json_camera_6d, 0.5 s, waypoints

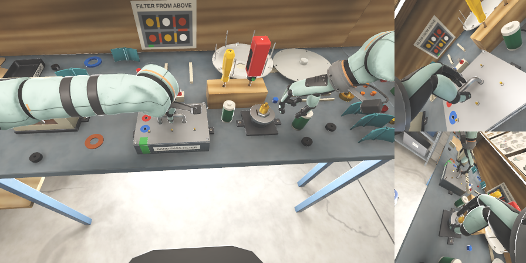R 235 -48 488, 0 59 81, -91 -33 24, 13, tips 13 22 104, 13 58 106, 6 37 62. L -72 -46 543, 0 58 81, 7 81 -58, 22, tips 13 -22 105, 20 -56 105, 5 -57 105. Base. Head -3 46. Camera 1348, 1 -59 -81
{"right": {"position": [0.235, -0.048, 0.488], "rotation": [-0.407, 0.736, -0.540, -0.913, -0.331, 0.237], "gripper": 0.013, "thumb": [0.013, 0.022, 0.104], "index": [0.013, 0.058, 0.106], "middle": [0.006, 0.037, 0.062]}, "left": {"position": [-0.072, -0.046, 0.543], "rotation": [0.998, -0.054, 0.042, 0.069, 0.809, -0.583], "gripper": 0.022, "thumb": [0.013, -0.022, 0.105], "index": [0.020, -0.056, 0.105], "middle": [0.005, -0.057, 0.105]}, "base": [0.000, 0.000, 0.000], "head": [-0.048, 0.801]}

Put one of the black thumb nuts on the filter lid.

{"right": {"position": [0.235, -0.048, 0.488], "rotation": [-0.408, 0.737, -0.539, -0.913, -0.331, 0.238], "gripper": 0.013, "thumb": [0.013, 0.022, 0.104], "index": [0.013, 0.057, 0.106], "middle": [0.005, 0.037, 0.062]}, "left": {"position": [-0.073, -0.056, 0.529], "rotation": [0.998, -0.054, 0.042, 0.069, 0.809, -0.583], "gripper": 0.022, "thumb": [0.012, -0.022, 0.105], "index": [0.020, -0.056, 0.105], "middle": [0.005, -0.057, 0.105]}, "base": [0.000, 0.000, 0.000], "head": [-0.047, 0.801]}
